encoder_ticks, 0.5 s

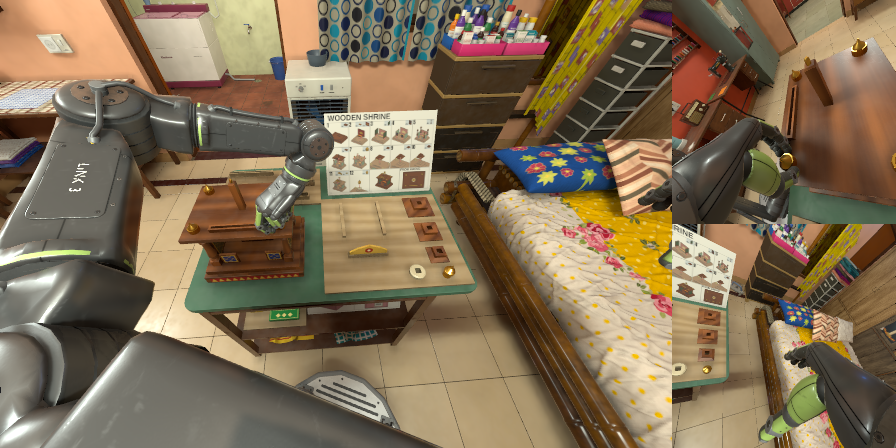R joints 104 73 -68 124 -101 101 -119, 409 -322 1182, 0 0 -100, 96 -26 0, 96, tips 15 -12 123, 21 106 124, 4 106 125, -13 107 122, -28 104 102. L joints 103 39 -115 96 107 -108 -165, 406 270 978, 1 1 -100, 78 -62 0, 23, tips 21 -30 123, 24 -66 124, 6 -70 125, -10 -43 56, -22 -41 51. Torso joints 453. Base. Head 18 50. Camera 96 23 1417, 61 20 -77, 31 -95 0
3228,2878,1269,3455,897,3192,695,96,15,-12,123,21,106,124,4,106,125,-13,107,122,-28,104,102,3220,2495,736,3144,3270,818,172,23,21,-30,123,24,-66,124,6,-70,125,-10,-43,56,-22,-41,51,453,0,0,2048,2253,2618

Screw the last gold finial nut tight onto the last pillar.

3228,2877,1269,3455,897,3192,695,96,15,-12,123,21,106,124,4,106,125,-13,107,122,-28,104,102,3223,2509,757,3092,3349,803,276,22,21,-30,123,24,-65,124,6,-69,125,-10,-43,56,-22,-40,51,453,0,0,2048,2253,2617
